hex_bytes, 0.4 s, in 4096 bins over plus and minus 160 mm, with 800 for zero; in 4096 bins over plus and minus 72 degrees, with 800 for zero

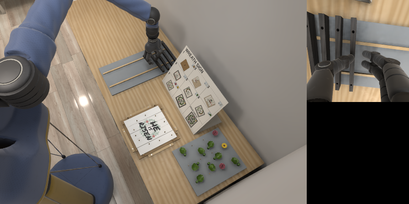R -15 1130 983, 1 100 1, -86 2 -51, 20, tips 0 -21 177, 15 21 178, -15 21 178. Base. Camera 1187, -1 87 50, 100 2 0

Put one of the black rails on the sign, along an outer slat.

8016BE6E5800800800DD48007CE802800800800800800800800800800
